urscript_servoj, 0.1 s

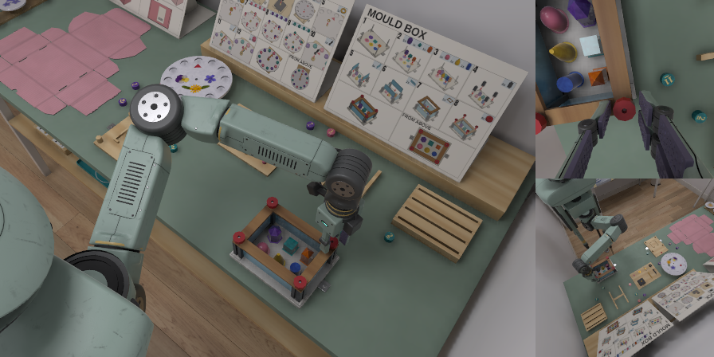R joints -21 113 90 108 68 84 -154, 612 -266 101, 0 0 -100, 94 -35 0, 35. Torso joints 618. Base. Camera 133 -368 987, 51 28 -81, 48 -88 0
servoj([-0.3741, 1.9662, 1.5676, 1.8799, 1.1918, 1.4578, -2.6949])
rq_move(180)
set_torso([0.618])
set_base([0.000, 0.000, 0.0000])

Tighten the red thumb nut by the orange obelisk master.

servoj([-0.3746, 1.9710, 1.5703, 1.8802, 1.1881, 1.4524, -2.7328])
set_base([0.000, 0.000, 0.0001])
